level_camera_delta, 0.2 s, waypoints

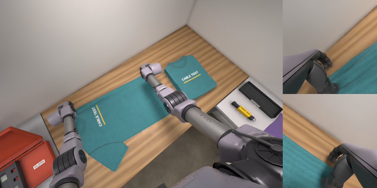R 26 869 509, 2 100 -2, -49 3 87, 58, tips 15 10 124, 24 83 125, 5 83 126, -14 83 122, -36 83 110. L -496 870 215, 1 100 -2, 49 -3 -87, 58, tips 15 -11 124, 24 -83 125, 5 -83 125, -14 -83 121, -36 -83 110. Base. Camera 1694, 0 93 36, 100 0 0

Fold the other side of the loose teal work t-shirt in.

R499501502502500501501t500499500i500501500m500500500r500500500l500500500 L499500502502500501501t500500500i500499500m500501499r500500500l500500500 B500500500
